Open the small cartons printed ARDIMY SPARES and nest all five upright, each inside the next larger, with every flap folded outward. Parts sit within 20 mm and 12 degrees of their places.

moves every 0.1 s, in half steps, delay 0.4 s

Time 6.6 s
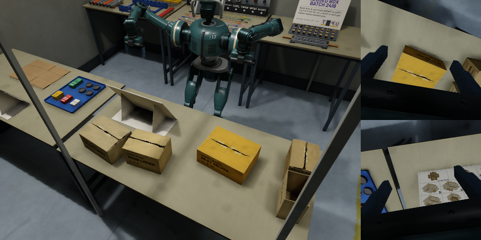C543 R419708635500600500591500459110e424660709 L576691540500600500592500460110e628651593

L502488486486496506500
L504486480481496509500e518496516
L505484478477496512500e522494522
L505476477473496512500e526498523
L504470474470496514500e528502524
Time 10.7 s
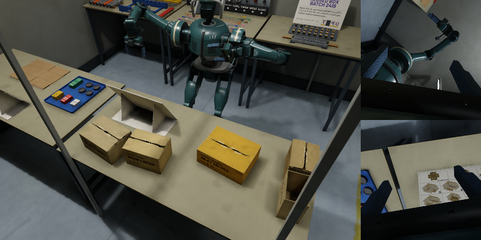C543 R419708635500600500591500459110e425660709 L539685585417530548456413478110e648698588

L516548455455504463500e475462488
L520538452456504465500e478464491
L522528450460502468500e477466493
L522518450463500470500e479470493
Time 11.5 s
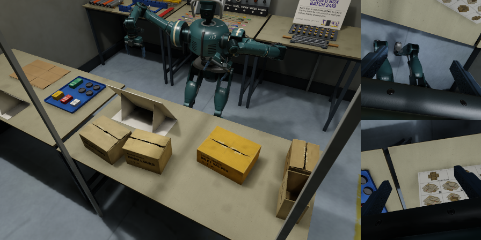C543 R419708635500600500591500459110e425660709 L543713569459591510417458536110e636683581

L515494471480498485500e491482501
L512492476483498488500e494488500
L509494484488498492500e496490501
L506496489494498494500
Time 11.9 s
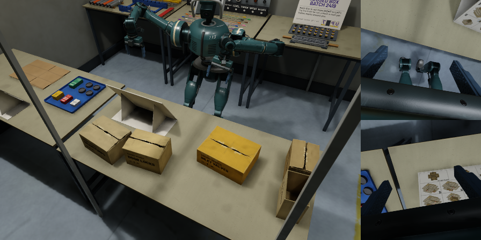C543 R419708635500600500591500459110e425660709 L548713560477597487410484542110e633677580

L504498495
L501500498498500499500
hold
hold
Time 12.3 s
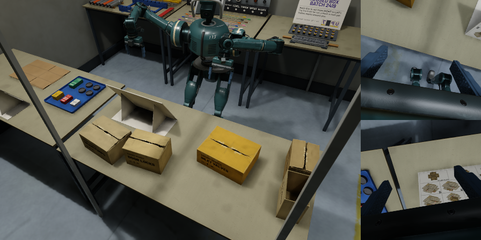C543 R419708635500600500591500459110e425660709 L551712554486596475409498541110e631674580

hold
R499500497498500499500
R499502496496502499500
R499502491492502499500
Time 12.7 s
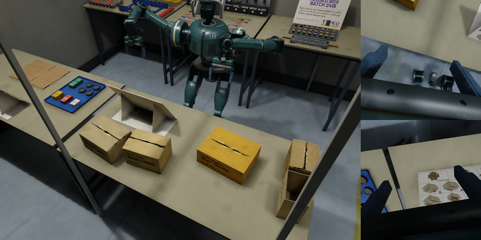C543 R419708635500600500591500459110e425660709 L551712553488595473409500541110e631673580

R497504489489502501500e501504509
R497504484485504500500e503502511
R498502480482506496500e500506513
R497502476480506496500e498510514
R496502472478506497500e497514516
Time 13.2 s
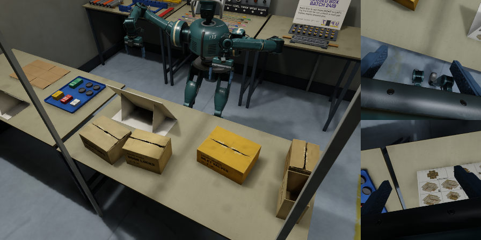C543 R419708634500600497591499458110e424661710 L551712553488595473409500541110e631673580

R498500468473508498500e498516518
R496498465470508497500e500518521
R496494461466508495500e499520523
R497490457464508493500e497522522
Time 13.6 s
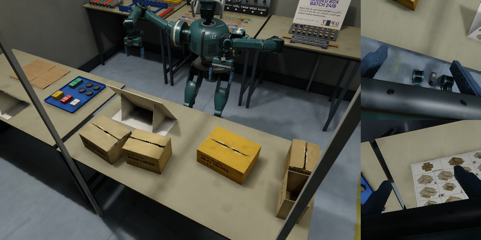C543 R418709630501599484589492455110e424662713 L551712554488595473409500541110e631673580

R499484456461508492500e496524520
R500480454459510491500e495530522
R501472452457510491500e496530520
R503466451453508489500e496530518
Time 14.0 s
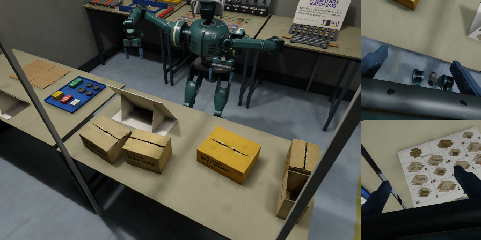C543 R417709622502593462586479453110e424666717 L551712554488595473409500541110e631674580

R507458452452508487500e495532515
R509450452450508486500e494536513
R510442455446508485500e494536511
R513434460445506482500e493540508
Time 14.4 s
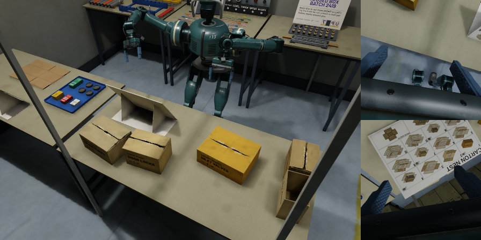C543 R417704612505576436580459457110e423672721 L551712554488595473409500541110e631674580

R513426466443504482500
R510420474442504486500
R508412482438504497500e489542494
R506410489437502514500e487548488
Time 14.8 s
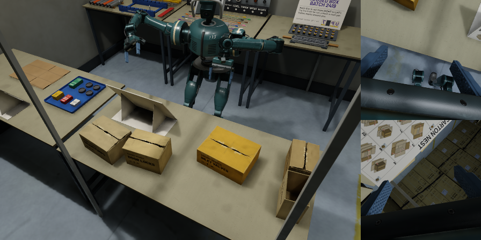C543 R418693601506546411572437473110e422679724 L551712554488595473409500541110e631674580

R509418497445502529500
R512434502454504538500
R526442504457500543500
R538448506460496546500
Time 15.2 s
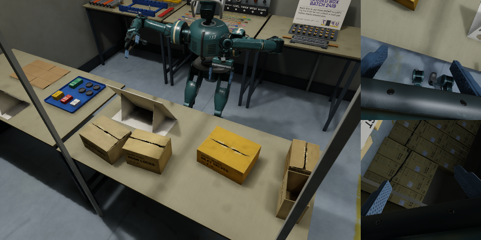C543 R421676595506501400566425503110e420688724 L551712554488595473409500541110e631673580

R552454508461496551500e490524472
R563460512461494551500e488520471
R575470513463490551500e489512467 Le499500502
R586480515465486552500e490510465
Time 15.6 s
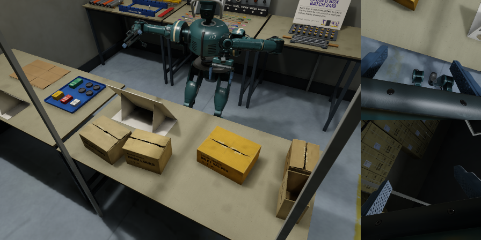C543 R424660595510467406583450526110e417696719 L551712554488595473409500541110e631674580

R601488517463484557500e489508463
R601506517467482559500e491504463
R601520517471480560500e491500463
R600534517473480559500e492496458
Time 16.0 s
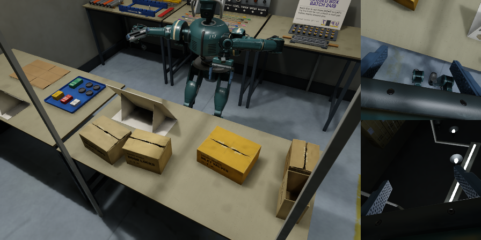C543 R437652597530449420592493539110e415701713 L551712554488595473409500541110e631673581

R595548518475480559500e494492458
R589560518478478562500e495488463
R577570516482480564500e496488465
R566580510484480564500e497484463 Le500500500
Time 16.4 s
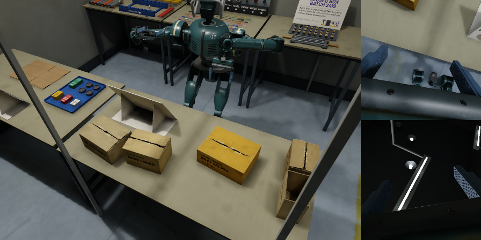C543 R460652601563452440577543546110e413702704 L551712554488595473409500541110e631673581

R553588506486482565500e499482464
R539590504488484565500e501478465
R523592501490484566500e501472471
R508588496490488564500
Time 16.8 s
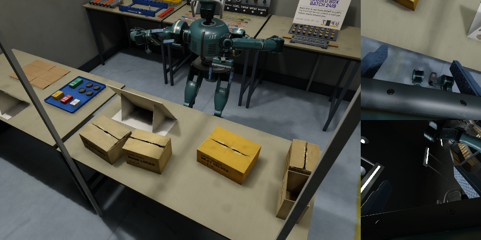C543 R479664604588479458540580545110e412700696 L551712554488595473409500541110e631673581

R494584494493490563500
R482578490493492561500
R471570487494494559500e505468477
R461562485496496558500e507464479
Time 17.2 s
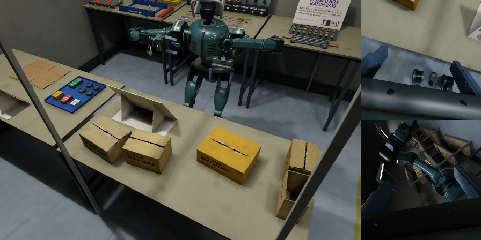C543 R489684605593522471491592539110e412695688 L551712554488595473409500541110e631673581

R454552485497498556500
R450544486496500553500
R445534487497502549500
R445524489499504548500
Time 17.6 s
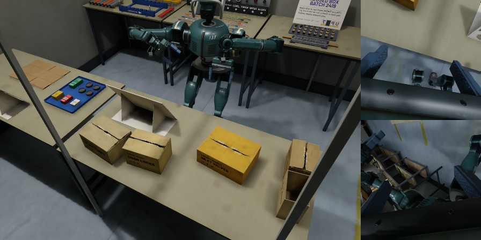C543 R485702603575560474448579532110e413689682 L551712554488595473409500541110e631673581

R444514491501506544500e510466488
R444510493501506542500
R447504496501506538500
R451498497502508534500
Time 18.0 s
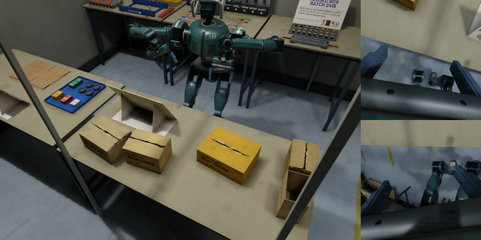C543 R474712600545585473420552530110e414684678 L551712554488595473409500541110e631673581

R456494499500508532500
R463492499500506527500
R468492500500506521500
R477494501500504515500
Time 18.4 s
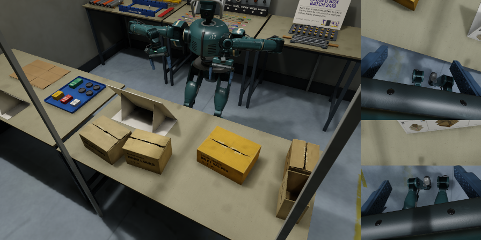C543 R462714599515595473409524534110e416678676 L551712554488595473409500541110e631673581

R485496501501504511500
R490496499499502508500
hold
R500500500500500500500
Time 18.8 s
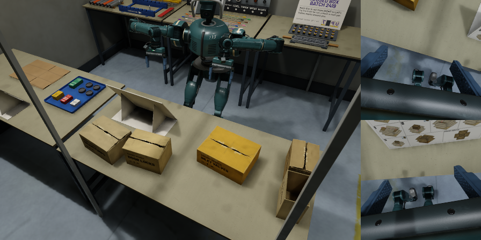C543 R453713599494596473408505539110e417674675 L551712554488595473409500541110e631673581

hold
hold
hold
B502503500
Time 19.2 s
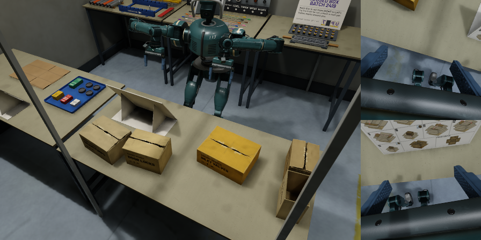C543 R451712599488595473409500541110e418674675 L551712554488595473409500541110e631673581

B504506500
B506510500
R500500500 B507513500
B509516500
B512519499
B514522499
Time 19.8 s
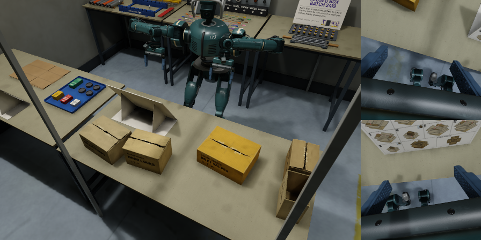C543 R452712597488595473409500541110e419674674 L552712552488595473409500541110e632673579

B515525500
B516528500
B518530499
B519532499
